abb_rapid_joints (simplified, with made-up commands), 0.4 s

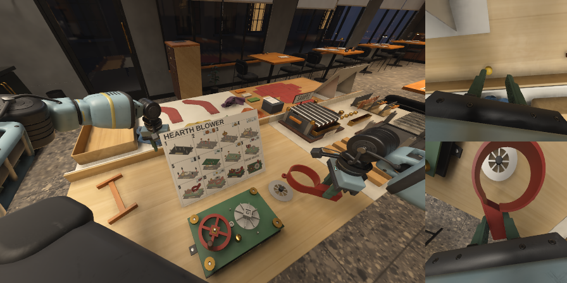R joints 102 40 -78 89 -100 93 -42, 556 -234 129, 1 0 -100, 100 1 1, 28. L joints 123 55 -117 77 100 -71 -132, 557 438 93, 0 0 -100, -48 88 0, 40. Torso joints 425. Base. Camera 183 30 563, 71 27 -65, 36 -93 0
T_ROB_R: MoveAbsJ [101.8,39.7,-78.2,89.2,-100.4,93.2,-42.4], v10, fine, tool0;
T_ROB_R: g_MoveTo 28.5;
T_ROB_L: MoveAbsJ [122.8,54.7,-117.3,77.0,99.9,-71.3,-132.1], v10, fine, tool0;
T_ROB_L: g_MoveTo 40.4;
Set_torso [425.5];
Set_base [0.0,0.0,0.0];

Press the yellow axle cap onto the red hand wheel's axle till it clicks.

T_ROB_R: MoveAbsJ [102.2,37.0,-79.0,91.0,-100.0,93.3,-55.6], v100, fine, tool0;
T_ROB_R: g_MoveTo 0.0;
T_ROB_L: MoveAbsJ [115.4,47.8,-115.2,64.9,101.5,-67.8,-134.0], v150, fine, tool0;
Set_base [0.1,-0.1,0.0];
